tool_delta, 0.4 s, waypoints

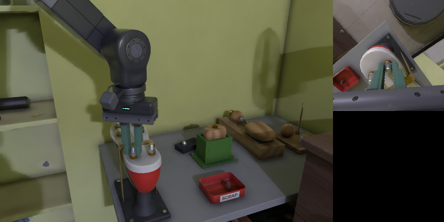R -80 286 518, 0 100 0, -98 0 21, 14. Camera 479, 0 35 94, 100 1 0

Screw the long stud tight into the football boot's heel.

R500500500500500600492
